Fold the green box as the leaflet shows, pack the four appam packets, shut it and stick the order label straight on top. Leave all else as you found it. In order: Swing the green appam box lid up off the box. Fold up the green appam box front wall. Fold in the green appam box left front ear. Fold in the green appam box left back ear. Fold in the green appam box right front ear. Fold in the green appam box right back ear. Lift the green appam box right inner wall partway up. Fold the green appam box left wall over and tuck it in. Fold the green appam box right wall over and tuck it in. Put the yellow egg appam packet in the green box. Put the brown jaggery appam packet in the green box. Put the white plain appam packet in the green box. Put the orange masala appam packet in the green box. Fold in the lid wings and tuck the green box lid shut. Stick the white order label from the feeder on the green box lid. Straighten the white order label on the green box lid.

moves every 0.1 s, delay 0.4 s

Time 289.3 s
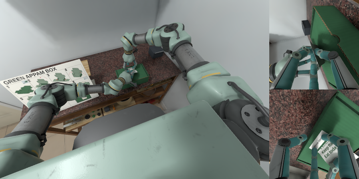C559 R489641391498600506534506406046t500469647i528516646m474516646e542555348 L497636370545536582518586452000t500508646i506497646m494495646e412588294 E480559

Lt500503500i502498500m498499500
R501512498 L500499501t500504500i503498500m497498499
Ri500502502m493500502 Lt500508500i506496500m493496500
Lt500509500i506496500m493497500
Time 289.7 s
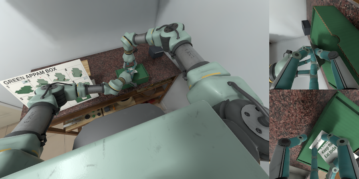C559 R490641391498600506534506406046t500469647i527516646m474516646e542555348 L497636370545536582518586452000t500509646i506497646m494495646e412588294 E480559

Ri501502502 Lt500508501i505497501
Lt500506501
Rm493500503
Lm499500500
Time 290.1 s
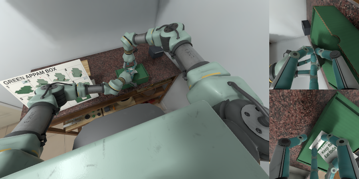C559 R490641391498600506534506406046t500469647i526516646m473516646e542555348 L497636370545536582518586452008t500513646i510494646m491493646e412588294 E480559

Ri502502502 Li501500500
Lt500501501
Rm493499503 Lt500500501
hold
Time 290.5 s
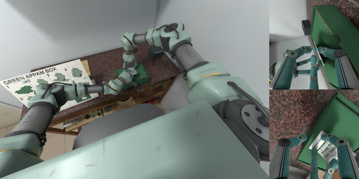C559 R490641391498600506534506406046t500469647i526516647m473516646e542555348 L497636371545536582518586452020t500520646i515491647m485491646e412588294 E480559

Ri502502502m492500503 Lt500500501
hold
Ri502503502 L500498500t500499500
Rm491500502 L501497500
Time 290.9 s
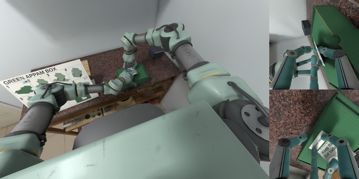C559 R490641391498600506534506406046t500469647i527515647m474516647e542555348 L497636370545536582518586452021t500520647i515491647m485491646e412588294 E480559

L501497499
Ri503503502 L501497498
L501497497
L502497494t500499500
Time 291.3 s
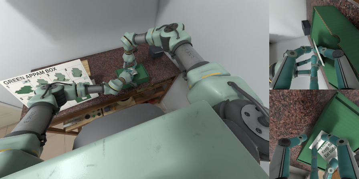C559 R490641391498600506534506406046t500469647i527515647m474516647e542555348 L497636370545536582518586452020t500519647i515491647m485491646e412588294 E480559

Rm491499503 L504496490e499498500
L506494484t500498499e498499499
Ri504502502 L507492478t500497498e496500498
L504489466501501499500t500496497e489502493
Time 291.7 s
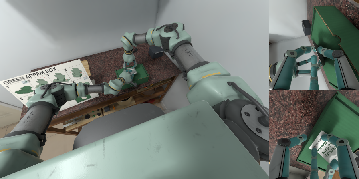C559 R490641391498600506534506406046t500469647i526516647m473516646e542555347 L497635370545536582518586452020t500519647i515491647m485491646e412588294 E480559

L499485452502501500500t500494497
Ri504498502m492498502 L491482443503501500500
Ri503498502m495500502 L483482441504500501500t500496498e468508475
Ri503498501m496501502 L483486452504500501500
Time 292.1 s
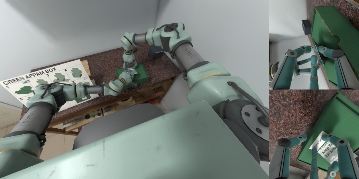C560 R490641390498600505534506406048t500469647i527519647m473517647e542555347 L497635368543536583517587453022t500522649i515491647m485491646e411588293 E480559

Rm496501502 L489491470
Rm497502502 Lt500501501
Ri503498501m497502502 L499498496
Rm498503502 Lt500502501
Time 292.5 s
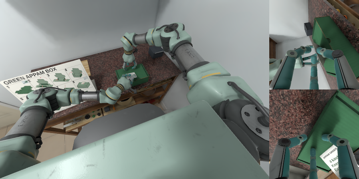C559 R489641391498600506533506406049t500469647i527517647m469513647e542556348 L495630353544534583517588455018t500516646i515491647m485491646e404590288 E480559

L500499500
Ri502497501m499504501 Lt500502501
Rm500504501
R503509499 Li496502500m504502500
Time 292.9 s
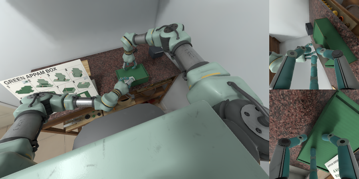C559 R489641391498600506533506406049t500469647i528517647m470513647e542556348 L493628345544532584516589458018t500516646i515491647m485491646e400591285 E480559

R503497499i501496502m501505502
R503483499 Li496502500m504502500
R503470499i501496501m502505501 Li495503500m504503500
R502458498i499499500m502501500 Lm504503500
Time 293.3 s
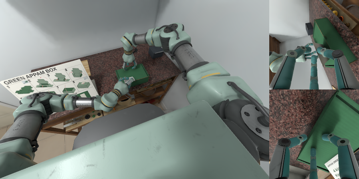C559 R489642391498600506533506406049t500469647i528517646m470514647e542556348 L493628345544532584516589458019t500518647i515491647m485491646e400591284 E480559

R501452495i498501499m502498499 Li495503500m504503500
R501455495i498502499m501497499 Li495503500m504502500
R500468496m501498499 Li495503500m504502500
Lt500498499i498501499m501501499
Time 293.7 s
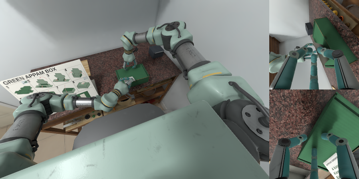C560 R490639390498600506533506406050t500469647i529514648m471518648e544553346 L493628344544532584516589457013t500518647i511494647m489493646e400591283 E480559

R500493499 Lt500495498i494503496m505503497
Lt500493497i492504494m508504495
hold
Lt500496499i492503496m508503496
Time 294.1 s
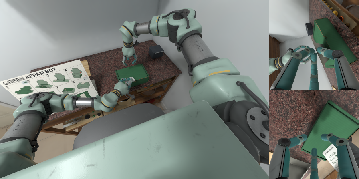C560 R490625390498600507534507406047t500469647i527515647m472516647e547544347 L493628344544532584516589458006t500518647i506497648m493496647e400591283 E480559

Li492503496
hold
Lm509503496
Lt500496498i491503495
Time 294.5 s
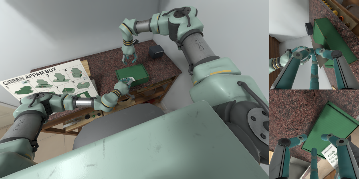C560 R490624389498600506534507406047t500469647i527516647m473516647e547543347 L493628344544532584516589457001t500513645i505499646m493498646e400591283 E480559

hold
hold
L500499498m509503495
hold
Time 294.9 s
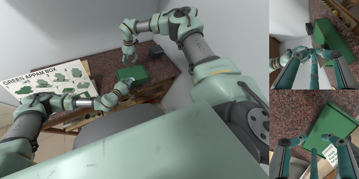C560 R490624390498600507534507406047t500469647i527516647m473516647e547543347 L493628344544532584516589458000t500513645i505499646m493498646e400591283 E480559

hold
L500498498
hold
hold
hold
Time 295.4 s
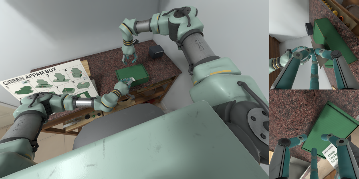C560 R490624389498600507534507406047t500469647i527516647m473516647e547543347 L493628344544532584516589458000t500512645i505499646m494499646e400591283 E480559

L502488505
L504480513500499500500
L508479526500497500500e513484519
L510487536500495500500e520486522
L512494543500494500500
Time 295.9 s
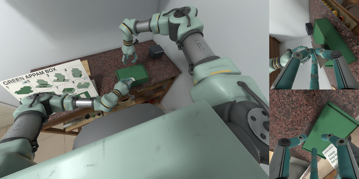C560 R490624389498600507534507406047t500469647i527516647m473516647e547543347 L493628344544532584516589457000t500512645i505499646m494499646e400591283 E480559

L512499545500494500500
L509504542
L504509536500497500500e521498512
L498514529e513500507
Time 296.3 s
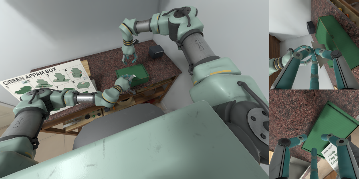C560 R490624390498600507534507406047t500469647i527516647m473516647e547543347 L495623350542532585517589458000t500512645i505499646m494499646e403588287 E480559

L493517522e509501504
L493514514
hold
hold
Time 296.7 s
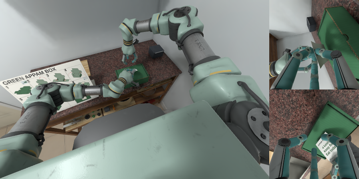C560 R490624389498600506534507406047t500469647i527516647m473516647e547543347 L497624364538532587519589459000t500512645i505499646m494499646e411587292 E480559

hold
hold
R499508498501500500500 L501502498499500500500
R498518498502500501500 L502505497497500499500
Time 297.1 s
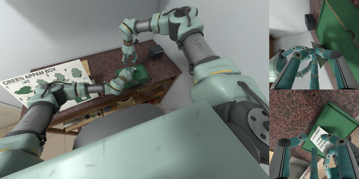C560 R490624389498600507534507406047t500469647i527516647m473516647e547543347 L496628370537532587520589459000t500512645i505499646m494499646e413587293 E480559

R498527498503500501500 L502509495495500498500
R498530498 L502510495494500497500
R499530498502500501500 L502510494493500496500
R499529497 L503509494493500496500
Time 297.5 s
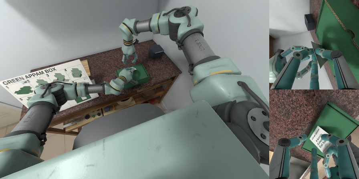C560 R490624389498600507533507406047t500469647i527516647m473516647e547543347 L496629370537532587520589459000t500512645i505499646m494499646e413587293 E480559

R499525498 L502509494491500496500
R499520498501500500500 L502509495490500496500
R500516498 L502510495489500495500
R500513498 L501510496489500495500e502492505
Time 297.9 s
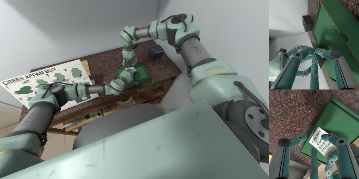C560 R489633389497600509533509406047t500469647i527516647m473516647e546549347 L496632369538536585522586454000t500512645i505499646m494499646e413588293 E480559

L501507496492500496500e501493504
R501506498 L500503498
R502499497
R503493494 L500499499499500499500
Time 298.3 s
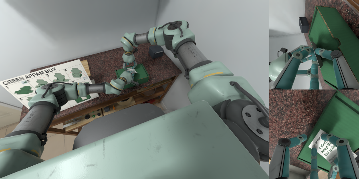C560 R489641389497599510533510406047t500469647i527516647m473516647e545554347 L497636368540543581526580445000t500512645i505499646m494499646e413587293 E480559

R505491486
R507491479i500501500
R507496479 Lt500497499
R505502484
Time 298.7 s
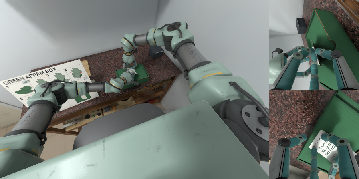C560 R489641390497599510533510406046t500469647i527515646m473515646e545554347 L497638368541547578528575440000t500512645i505499646m494498646e413586295 E480559

R503508491
R501511496
R500512498
R500514498 Lt500496498
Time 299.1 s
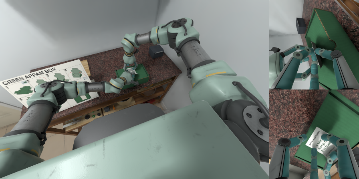C560 R491639385497599510533511406047t500469647i527516647m473516647e549551347 L498638367541547578529574440000t500512645i505499646m494498646e413586294 E480559

hold
R501513498
hold
Ri499501502
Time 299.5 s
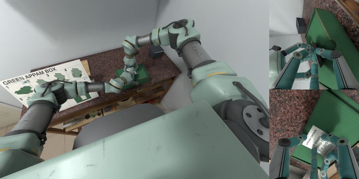C560 R491641383497599510533511406047t500469647i527516646m473516646e550552347 L497638368541547578529574440000t500513646i505499646m494499646e413586294 E480559

Ri498501502m499501502
hold
Ri498501503 Lt500497499i493502497m507502497
Rm498501503 Lt500499500i498501499m502501499
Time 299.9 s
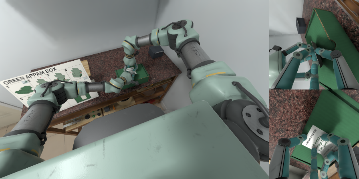C559 R491641384497599510533510406047t500469647i528515645m473515645e549553348 L497638368541547578529575440000t500513646i505499646m494499646e413586295 E480559

Lt500501500i501500500m499500500
Ri498502503 Lt500502500i502499500m498499500
Lt500503500i503498500m497498500
Lt500504500i503497500m497497500
Lt500507500i509494500m492494500
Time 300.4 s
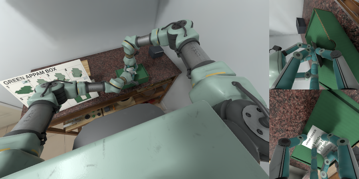C559 R491641384497600509533510406046t500469647i528515646m473515646e549553348 L497638368541547578529574440001t500513646i506499646m493498646e413586295 E480559

Rm498502502 Lt500508500i508494500m493494500
Lt500507500i506495500
Lt500505500
Ri499502501
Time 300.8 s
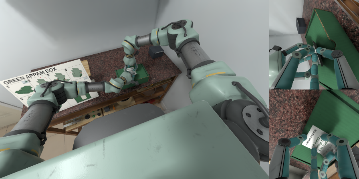C559 R491641384497600509533510406046t500469647i527515647m473515647e549553348 L497638368541547578529575440007t500517646i509497646m491497646e413586295 E480559

hold
Rm497502502 Lt500501500
Lt500500501
Ri500503502m496501502
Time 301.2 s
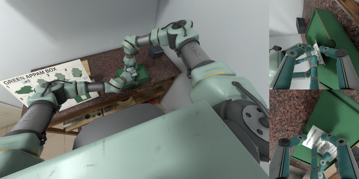C559 R491641384497600509533510406046t500469647i526515647m474516647e549553348 L497638368541547578529575440024t500525646i516492646m484491646e413586295 E480559

Lt500499500
L501498499t500499500
Rm495502502 L503497493
L505497486t500499500
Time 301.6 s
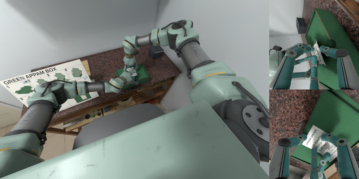C559 R491641384497600509533510406046t500469647i527515646m474516646e549553348 L497638368541547578529575440025t500525646i516491646m484491646e413586295 E480559

L508497479t500499500
Ri501503502 L510497474e499506496
L510496475t500498499
Rm496498502
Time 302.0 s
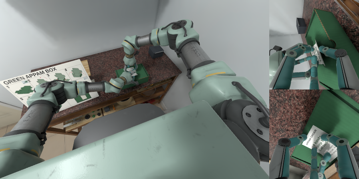C559 R491641384497600509533510406046t500469647i526515646m474516646e549553348 L497638368541547578529575440025t500524647i516491646m484491646e413586295 E480559

Ri504497502
Ri503498502m495496502
Ri504498502m495495502
Ri505498502 Lt500498500
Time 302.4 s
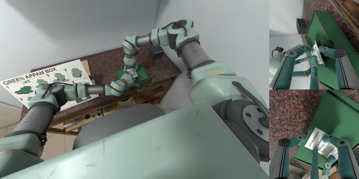C560 R491641383497600508533509406049t500469647i524521646m473520646e549553347 L499638363540547579529575441024t500523648i516491646m484491646e413588293 E480559

Ri506498502m496496502 Lt500497500
Ri507497502
L499501502
Ri508496503m495496503 L499501503
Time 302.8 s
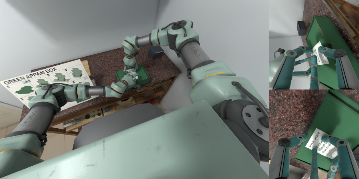C559 R491642384497600509533509406047t500469647i524518646m473517646e549553349 L500637361541547578529575440023t500522647i516491646m484491646e412588294 E480559

L498501504
Ri508496503 L499501503
Ri509496502m494496502
Rm493496502
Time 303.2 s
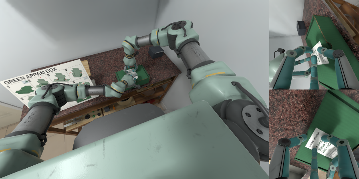C559 R491642384497600508533509406046t500469647i525518646m473517646e549553349 L500637361541547578529574440021t500519646i516491646m484491646e412588294 E480559

Ri509495502
Ri509495502m492496502
Ri510495502
R502510503 L500493493t500509500i508495500m492495500
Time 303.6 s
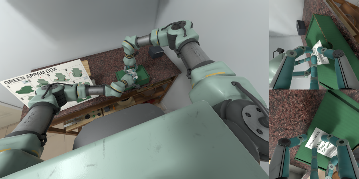C559 R491642384497600508533509406046t500469647i525517646m474516647e549553349 L500638362541547578529574440021t500519646i516491646m484491646e412588294 E480559

R502504503i510494503 L500482479t500517500i515491500m485491500
R502498503i510495503m491496503 L495471467501500501500t500524500i521487500m479488500e482493495
R501491502 L485466462503500501500t500526500i523486500m477486500e473491490
R503489490502499500500 L473465463505500502500t500526500i524486500m476486500e465489485
R507490471502497500500i505498500m496498500 L461468467507500503500t500526500i524486500m476486500e459489478
R509498462501496500500i495503499m504502499 L454469469509500504500t500526500i524486500m476486500e455488473
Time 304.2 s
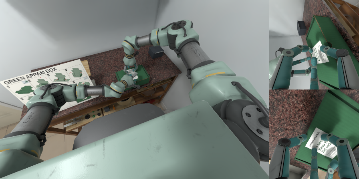C559 R491641384497600508533509406046t500469647i528513647m473515647e549553348 L500635358541547578529574440044t500531647i526485646m474485647e411588294 E480559

R507510469i492505498m506503498 L451471471510500504500t500519500i520489499m480488499e453486470
R504517482500498500500m506503498 L450472473510500504500t500511500i512493499m488493499e453484467
R501515493i496502499 L449473476510500504500t500507499e453483463
R500504498m501502500 L457477481508500503500e461484467
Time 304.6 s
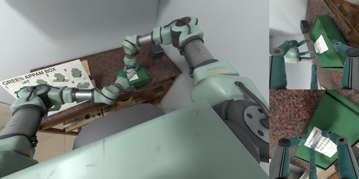C560 R493639379497599510535510407054t500469647i536510649m466512649e552550346 L491625346540544580527578443111t500565647i555468647m445468647e402585288 E480559

R501493499 L472485488t500501499
R503488494i497502501m501503501 L487492494t500499500
R507488485m501503501
R508495481i499500500m500501500 L500498498501500500500
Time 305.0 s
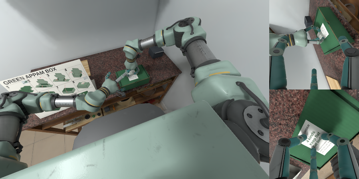C560 R494642374496599510537511408047t500469647i529514646m472513646e555551348 L476616339538537585523585452142t500582647i571459646m429459646e387581279 E480559

R507509484
R503516491i501500500m500499500
R501514496m500499500
R500503499e497500500
